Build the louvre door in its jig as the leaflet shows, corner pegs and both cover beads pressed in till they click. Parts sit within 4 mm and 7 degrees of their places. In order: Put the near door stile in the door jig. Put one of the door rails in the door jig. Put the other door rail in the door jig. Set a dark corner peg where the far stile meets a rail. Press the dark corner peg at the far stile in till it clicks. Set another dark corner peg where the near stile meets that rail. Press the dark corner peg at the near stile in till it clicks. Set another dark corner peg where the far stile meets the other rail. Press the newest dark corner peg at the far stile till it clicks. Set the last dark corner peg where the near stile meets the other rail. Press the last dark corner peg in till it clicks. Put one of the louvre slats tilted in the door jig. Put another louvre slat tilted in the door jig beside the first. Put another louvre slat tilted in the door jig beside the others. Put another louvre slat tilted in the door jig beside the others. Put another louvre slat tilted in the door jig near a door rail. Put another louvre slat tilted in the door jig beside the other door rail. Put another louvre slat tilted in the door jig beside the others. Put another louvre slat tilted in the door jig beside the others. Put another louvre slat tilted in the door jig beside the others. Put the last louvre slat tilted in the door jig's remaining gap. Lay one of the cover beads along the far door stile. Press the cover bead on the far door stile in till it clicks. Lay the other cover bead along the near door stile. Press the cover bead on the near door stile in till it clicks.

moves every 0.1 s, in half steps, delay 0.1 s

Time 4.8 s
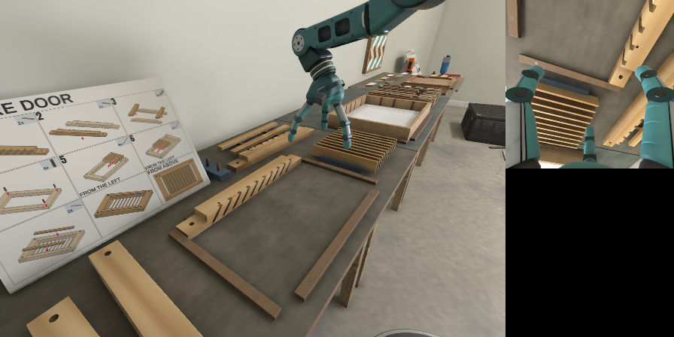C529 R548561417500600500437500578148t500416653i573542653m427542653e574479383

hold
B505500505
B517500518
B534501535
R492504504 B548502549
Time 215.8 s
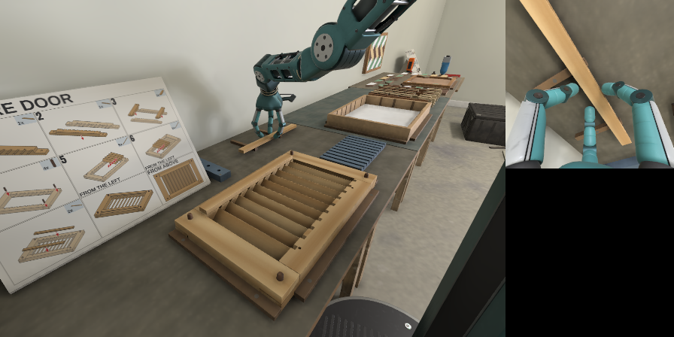C529 R515581470500600500482500402035t500475653i523513652m478513653e546505400

Rt500503500i497498500m505497500
Rt500502499i496498499m503499499
Rt500504498i491495496m506497497
Rt500507496i488493494m509495495
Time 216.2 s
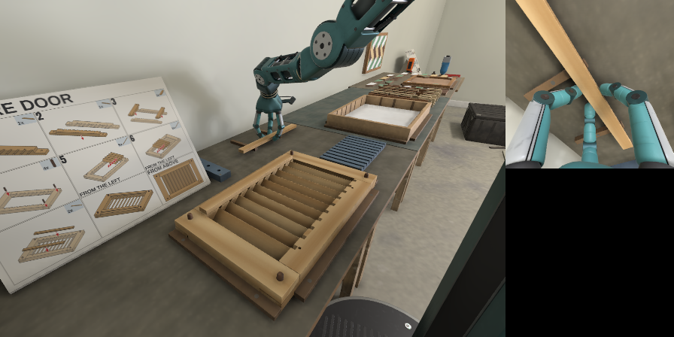C529 R515582470500600500482500402029t500479653i523513653m482511653e546504400

Rt500507497m508496496
Ri490494495
Rt500504498i490494496
Rm506497497
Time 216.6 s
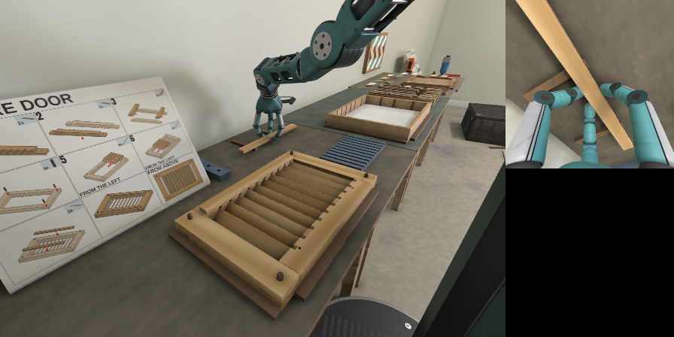C529 R515582470500600500482500402027t500481652i523513653m483510652e546504400

Rm506498498
Rt500504499m506498498
Rm506498498
R500498500i489493496m506499498
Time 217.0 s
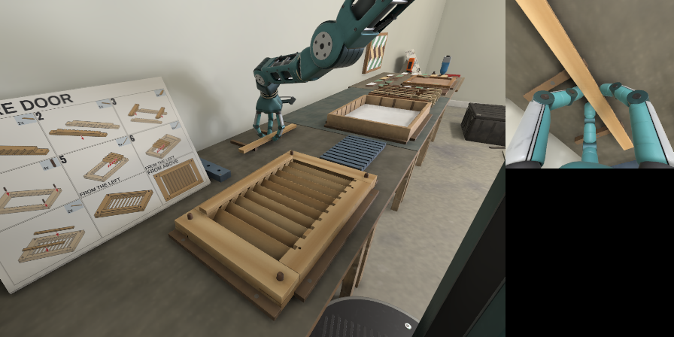C529 R515582470500600500482500402027t500481652i523513653m483510652e546504400

R500490500m506499498e501492498
R500474500m507499497e501476498
R500456500i489493495m507499497e502464497
R501446498i489493495m507499497e504462495
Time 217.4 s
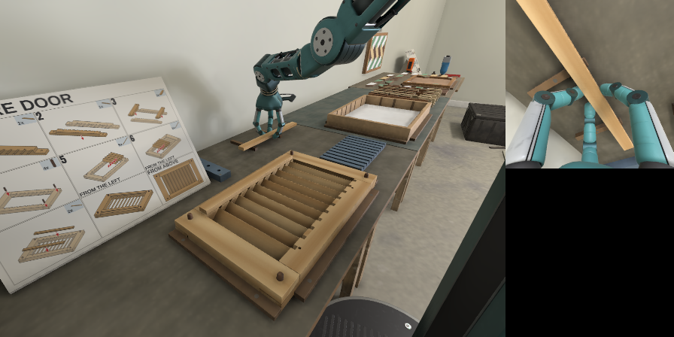C529 R514577471500600500482500402026t500481652i523513653m484509652e546501400

R500450497e502462497
R498458499e501460498
R500464500e500460500
R500462500e500460500
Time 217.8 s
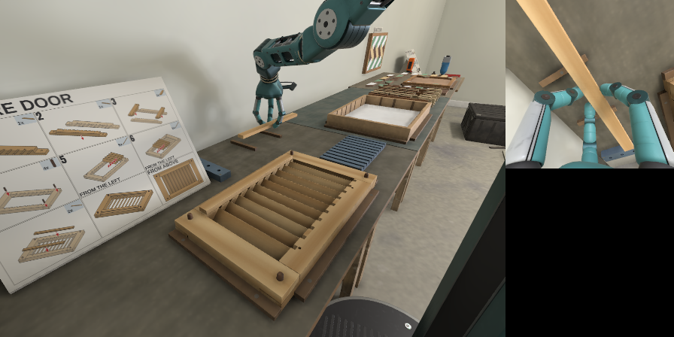C529 R514567470500600500482500402026t500481652i523513653m484509651e547493400

R500466500e499456502
R500480500e498462503
Re498480503
hold
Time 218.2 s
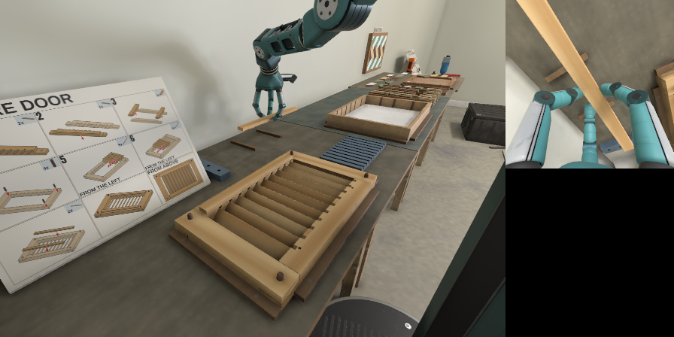C529 R515563470500600500482500402026t500481652i523513653m484509651e546486400

hold
hold
R502500488
R504500473
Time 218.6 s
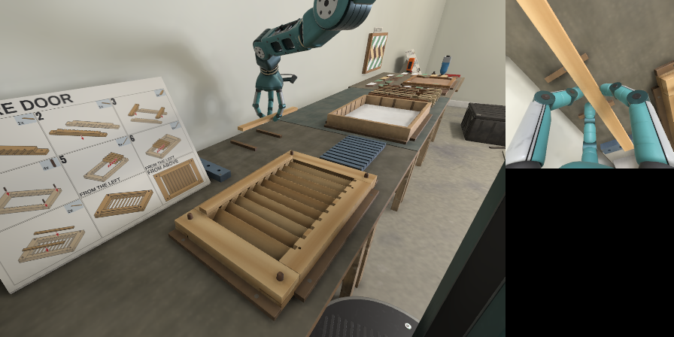C529 R515563470500600500482500402026t500481652i523513653m484509651e547487399

R509502443
R512502420
R517504401
R519502393
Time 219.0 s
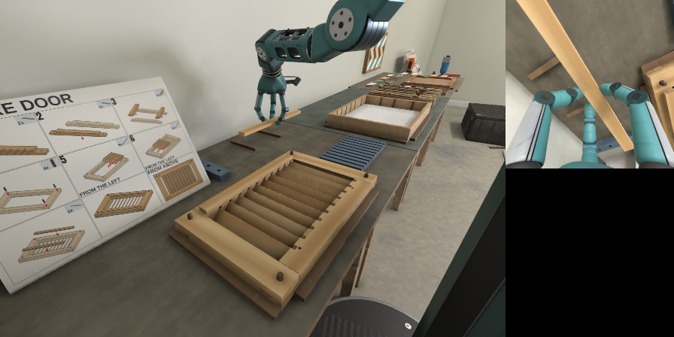C529 R517563455500600500482500402026t500481652i523513653m484509651e553499385

R520504388
R520504388
R522504389
R522504389
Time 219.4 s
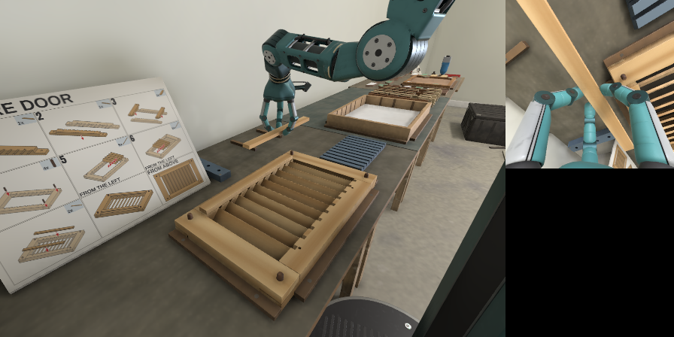C529 R521564432500600501482501402026t500481652i523513653m484509651e563507367

R520504388498500499500
R520504388
R519504390
R520504391
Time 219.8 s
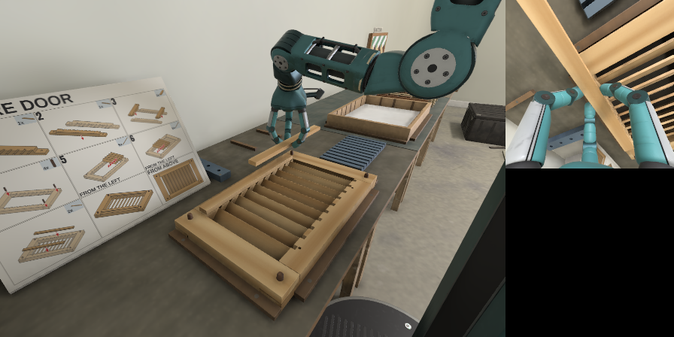C529 R525565410500600501482501402026t500481652i523513653m484509651e575510353

R520506391
R522508389
R522510389
R522512389
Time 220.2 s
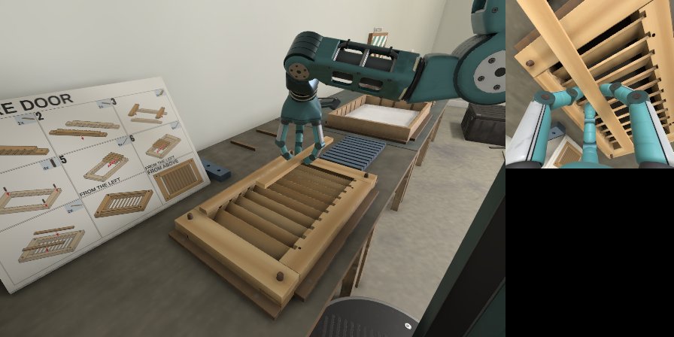C529 R529566387500600501482501402026t500481652i523513653m484509651e588510347

R520516391
R519520393
R517526401497500500500
R516528413
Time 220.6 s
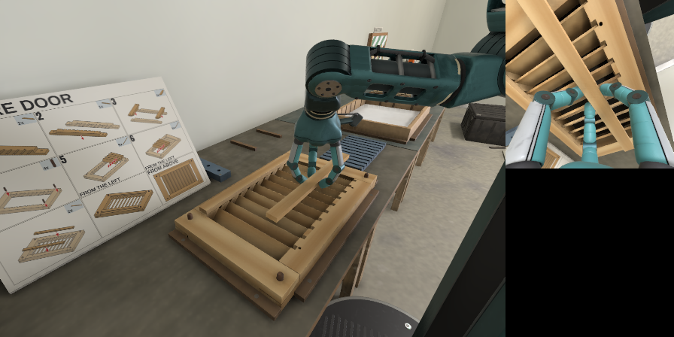C529 R534569365500600501482501402026t500481652i523513653m484509651e596509351

R511522438
R507516459
R502510481
hold
